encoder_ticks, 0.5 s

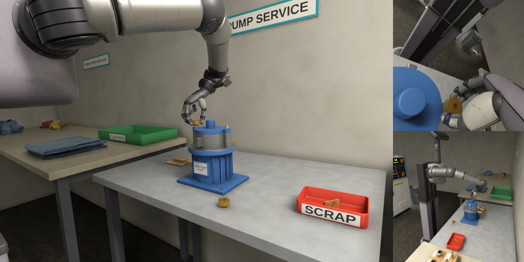R joints 103 25 55 68 147 84 62, 486 -80 201, 0 -1 -100, -82 57 -1, 22, tips 14 20 104, 20 54 105, 5 55 104, -8 36 46. Torso joints 823. Base. Camera -114 -596 292, 75 64 -15, 64 -76 -5
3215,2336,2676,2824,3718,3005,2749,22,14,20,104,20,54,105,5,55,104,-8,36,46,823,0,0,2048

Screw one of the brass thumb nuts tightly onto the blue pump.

3367,2551,2550,3197,3624,2419,3479,7,14,45,97,17,42,101,5,45,101,-8,36,46,823,0,0,2048
